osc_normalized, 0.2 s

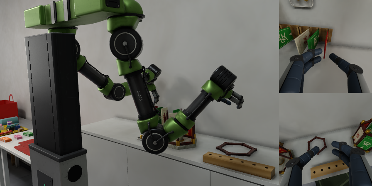R 500 -453 286, 81 -12 -58, -15 -99 0, 32, tips 0 -25 145, 12 24 147, -12 24 147. L 756 238 188, 24 -3 -97, 0 100 -3, 19, tips 0 19 145, 12 -17 146, -12 -18 146. Base. Camera -615 -943 509, 72 68 -14, 69 -73 -3

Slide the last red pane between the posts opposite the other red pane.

[0.000, -0.002, -0.001, 0.000, 0.000, 0.000, 0.49, 0.000, 0.000, 0.000, 0.000, 0.000, 0.000, 0.000, 0.000, 0.000, -0.002, -0.002, -0.001, 0.000, 0.000, 0.000, 0.70, 0.000, 0.017, 0.013, 0.000, -0.013, 0.007, 0.000, -0.014, 0.011, 0.000, 0.000, 0.000]
